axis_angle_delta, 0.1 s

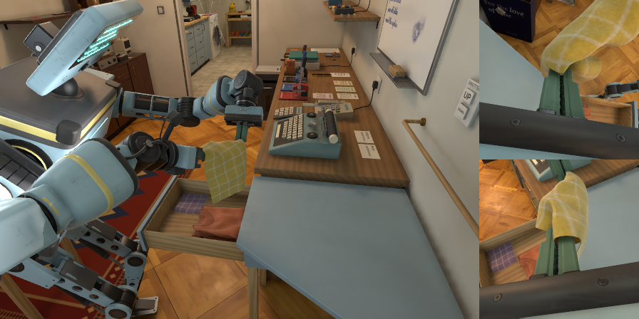R 473 -116 1083, 55 68 -48, 81 -57 13, 2. L 571 -22 1048, -19 -74 -65, -97 25 1, 2. Base. Camera 546 -725 1459, 3 84 -55, 100 -5 -4

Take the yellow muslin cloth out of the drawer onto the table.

right position: 0.1 0.0 0.0; rotation: 0.69 -0.62 -0.38 0.1; gripper: 0.2
left position: 0.0 0.0 0.0; gripper: 0.0
base: 0.0 0.0 0.0
